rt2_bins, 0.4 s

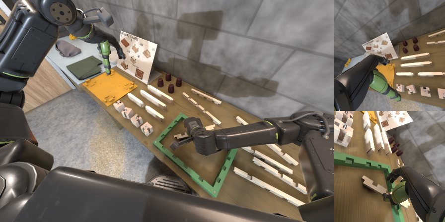R 384 -49 75, 20 -13 -97, 91 40 14, 40, tips 15 19 124, 24 74 125, 6 74 125, -10 40 66, -21 39 60. L 478 301 360, 0 0 -100, -100 0 0, 96, tips 15 12 123, 24 -105 124, 6 -106 125, -10 -40 66, -21 -39 60. Base. Camera 96 15 602, 59 11 -80, 19 -98 0

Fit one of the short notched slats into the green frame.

0 130 129 103 128 128 129 149 128 128 128 128 128 128 128 128 128 128 128 128 128 128 128 128 128 128 128 128 128 0 128 128 128 128 128 128 128 128 128 128 128 128 128 128 128 128 128 128
